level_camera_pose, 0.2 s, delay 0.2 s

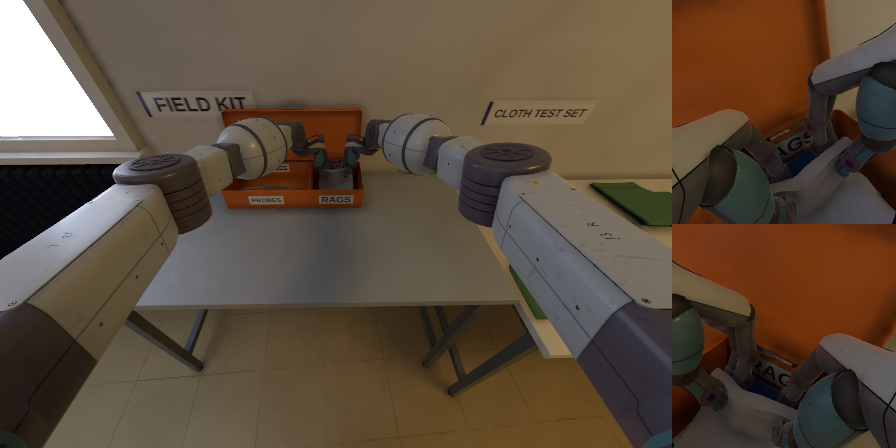R 40 546 840, -29 95 -7, -18 2 98, 0, tips 22 49 152, 29 69 154, 6 70 153. L -43 548 833, 30 95 -8, -17 -3 -99, 1, tips 22 -49 152, 30 -70 154, 5 -71 154. Base. Head 0 45. Camera 1448, 0 71 71, 100 0 0
R510636460471595493482502598000t500500500i500500500m500500500 L489637458530595492483497401001t500500500i500500500m500500500 B500500500 E500500

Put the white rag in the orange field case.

R510636460471596496482498598001t499497501i500502501m499503501 L489637459530595495483500401010t499508501i500496500m501497501
